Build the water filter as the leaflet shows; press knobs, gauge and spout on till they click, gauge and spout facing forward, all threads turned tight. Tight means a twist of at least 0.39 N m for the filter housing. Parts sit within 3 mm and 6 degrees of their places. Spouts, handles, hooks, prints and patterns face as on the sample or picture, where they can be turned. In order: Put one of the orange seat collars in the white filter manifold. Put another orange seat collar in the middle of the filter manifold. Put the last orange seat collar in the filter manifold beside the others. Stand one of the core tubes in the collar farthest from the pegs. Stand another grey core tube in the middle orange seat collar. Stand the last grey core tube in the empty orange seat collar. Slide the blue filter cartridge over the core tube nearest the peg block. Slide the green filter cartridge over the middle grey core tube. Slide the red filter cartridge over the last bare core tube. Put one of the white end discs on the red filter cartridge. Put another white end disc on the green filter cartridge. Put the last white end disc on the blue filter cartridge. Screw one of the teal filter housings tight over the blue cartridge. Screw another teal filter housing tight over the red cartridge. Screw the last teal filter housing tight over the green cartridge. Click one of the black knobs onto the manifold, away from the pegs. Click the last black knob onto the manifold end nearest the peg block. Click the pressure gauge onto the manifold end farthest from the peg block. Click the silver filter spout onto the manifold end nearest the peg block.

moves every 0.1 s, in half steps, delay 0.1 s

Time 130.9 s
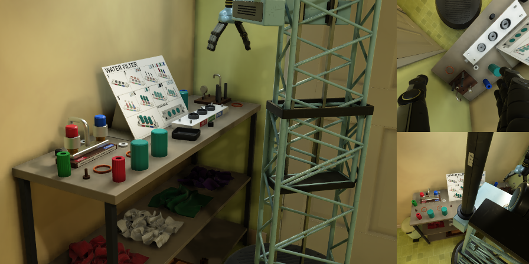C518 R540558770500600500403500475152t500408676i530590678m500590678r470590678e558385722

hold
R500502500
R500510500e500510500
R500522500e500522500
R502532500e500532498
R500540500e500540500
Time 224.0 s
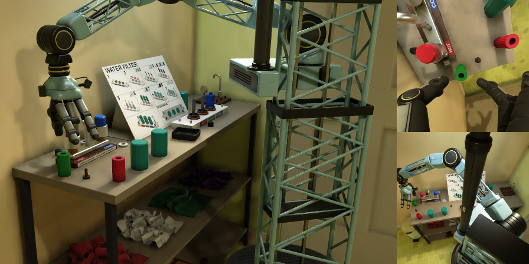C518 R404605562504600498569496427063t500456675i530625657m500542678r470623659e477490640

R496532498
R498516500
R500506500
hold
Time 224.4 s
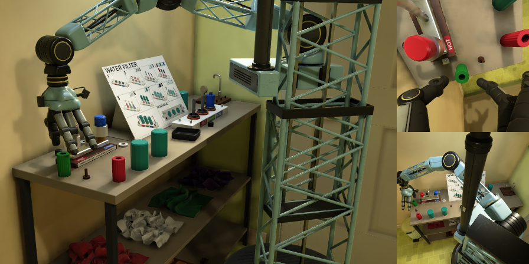C518 R403611561503600497570496429063t500456675i530625657m500542678r470623659e476496638

R502500500
R500500500500498500500
hold
hold
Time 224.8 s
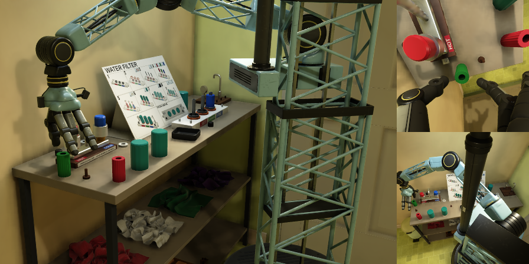C518 R403612561503600497571496430063t500456675i530625657m500542678r470623659e476496639

R502506500t500501501m500498500r500502498
R500514498t500505501m500495500
R498520498t500505500m500495500
R498524500t500505500m500495500
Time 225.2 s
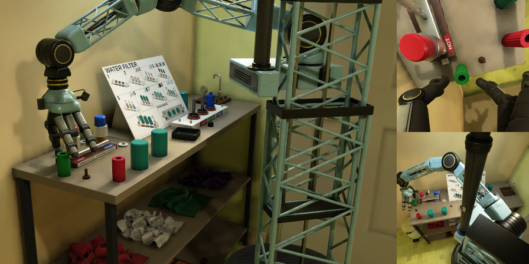C518 R403614561503600497571496430058t500458676i530625657m500539678r470622660e476497638

R500526500t500506500m500495500
R500526500m500495500
R500522500t500505500m500495500
R500518502t500505500m500495500
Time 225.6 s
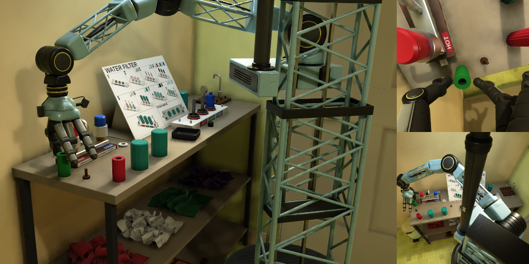C518 R403619561503600497571496430046t500464676i530625657m500534678r470622660e475500637

Rt500505500m500495500
R502502500t500505500m500495500
Rt500505500m500495500
Rt500502499m500497499
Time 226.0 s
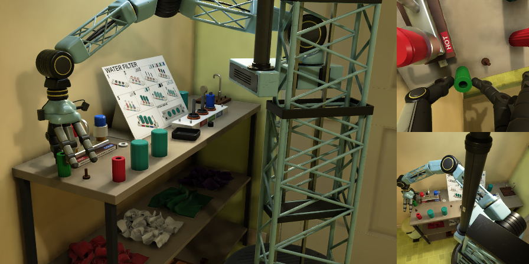C518 R403621561503600497571496430037t500469676i530625657m500529678r470622660e474502637

Rt500506498i500496504m500490497r500501499
Rt500510497i500493506m500484495r500497503
Rt500512496i500493506m500482494r500493506
Ri500492506m500482494r500492506
R500496500i500492506r500492506
